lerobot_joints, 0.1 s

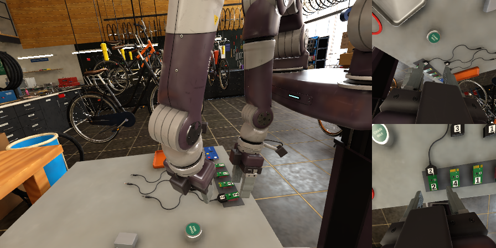R joints -55 45 44 93 41 -13 4, 279 65 49, 20 3 -98, 16 -99 0, 60. L joints 13 39 40 86 46 35 2, 404 174 126, -7 -45 -89, 85 -49 18, 50. Torso joints 834. Camera 375 525 412, 10 -94 -32, -99 -8 -9
{"right_j1.pos": -54.8, "right_j2.pos": 44.9, "right_j3.pos": 43.7, "right_j4.pos": 92.8, "right_j5.pos": 41.2, "right_j6.pos": -12.9, "right_j7.pos": 4.3, "right_grip.pos": 64, "left_j1.pos": 13.0, "left_j2.pos": 38.5, "left_j3.pos": 40.4, "left_j4.pos": 85.6, "left_j5.pos": 46.3, "left_j6.pos": 35.2, "left_j7.pos": 1.6, "left_grip.pos": 53, "t1.pos": 834.4}

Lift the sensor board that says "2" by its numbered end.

{"right_j1.pos": -54.6, "right_j2.pos": 45.3, "right_j3.pos": 43.3, "right_j4.pos": 92.7, "right_j5.pos": 41.4, "right_j6.pos": -12.8, "right_j7.pos": 3.8, "right_grip.pos": 47, "left_j1.pos": 13.0, "left_j2.pos": 38.5, "left_j3.pos": 40.4, "left_j4.pos": 85.6, "left_j5.pos": 46.3, "left_j6.pos": 35.2, "left_j7.pos": 1.6, "left_grip.pos": 53, "t1.pos": 834.4}
